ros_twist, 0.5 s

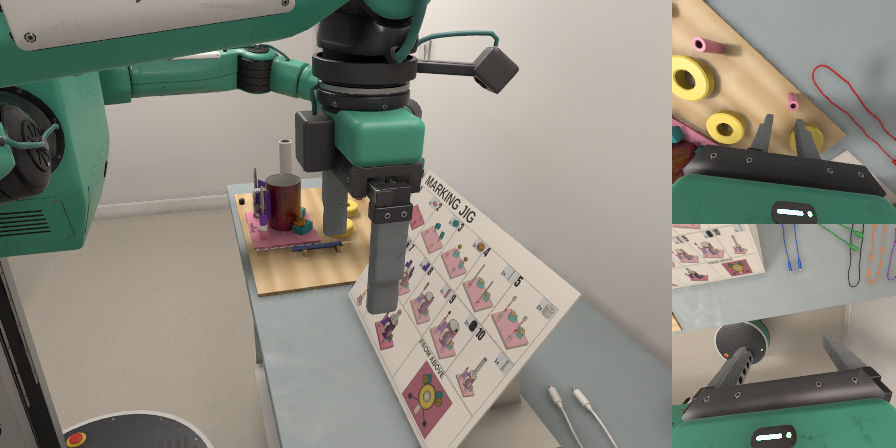R 425 -549 384, 0 0 -100, 0 -100 0, 110. L 759 130 104, -1 0 -100, 52 -85 -1, 32. Base. Camera 313 -871 579, 26 86 -44, 96 -28 2

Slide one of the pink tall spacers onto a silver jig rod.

right_twist: {linear: {x: 0.000, y: 0.001, z: 0.000}, angular: {x: 0.00, y: 0.00, z: 0.00}}
right_gripper: {position: 0.110}
left_twist: {linear: {x: 0.036, y: -0.006, z: -0.028}, angular: {x: 0.00, y: 0.01, z: -0.05}}
left_gripper: {position: 0.032}
cmd_vel: {linear: {x: 0.000, y: 0.000}, angular: {z: 0.000}}
